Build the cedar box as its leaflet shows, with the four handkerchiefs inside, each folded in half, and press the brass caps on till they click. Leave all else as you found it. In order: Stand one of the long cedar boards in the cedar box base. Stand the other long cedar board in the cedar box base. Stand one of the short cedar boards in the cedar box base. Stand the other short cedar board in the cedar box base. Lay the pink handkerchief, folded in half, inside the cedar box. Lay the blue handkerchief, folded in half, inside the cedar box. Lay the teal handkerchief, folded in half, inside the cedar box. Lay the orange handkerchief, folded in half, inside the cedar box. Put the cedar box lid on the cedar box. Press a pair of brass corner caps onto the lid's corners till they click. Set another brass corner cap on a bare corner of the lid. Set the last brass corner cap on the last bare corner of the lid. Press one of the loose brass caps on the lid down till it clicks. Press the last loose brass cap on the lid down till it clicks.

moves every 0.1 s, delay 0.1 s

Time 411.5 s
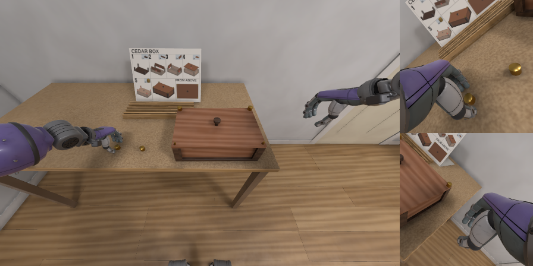C549 R599580336499600500474500596029t515525624i521569626m504568625r488569622e625540241 L404626338500600500493500400043t515482624i521424625m504424625r488423622e380542252 E500549

R504500501
L500501500
hold
R500500500
Lt500498500i500502500m500502500r500503500
Lt500495500i500505500m500505500r500505500
Lr500505500
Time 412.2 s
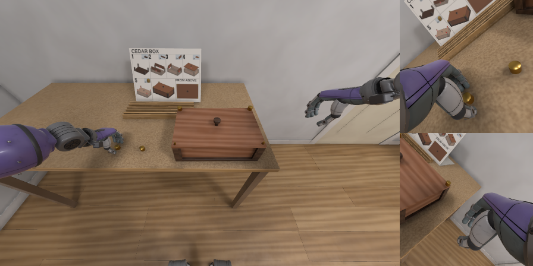C549 R600580336500600500473500596029t515525624i521569626m504568625r488569622e625540241 L404627338500600500493500400041t515482624i521425625m504425625r488425622e380542252 E500549

Lt500496500i500504500m500505500r500505500
Lt500497500i500504500m500505500r500505500
Lt500497500i500504500m500505500r500505500
Lt500497500i500504500m500505500r500505500
Lt500496500i500504500m500505500r500505500
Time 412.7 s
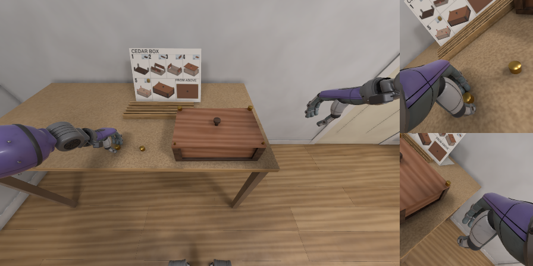C549 R600580336500600500473500596029t515525624i521569626m504568625r488569622e625540241 L404627338500600500493500400028t515476624i521432625m504433625r488433622e380542252 E500549

Lt500496500i500504500m500505500r500505500
Lt500496500i500505500m500505500r500505500
Lt500496500i500505500m500505500r500505500
Lt499496500i500505500m500505500r500505500
Lt499501500i500505500m500500499r500505500
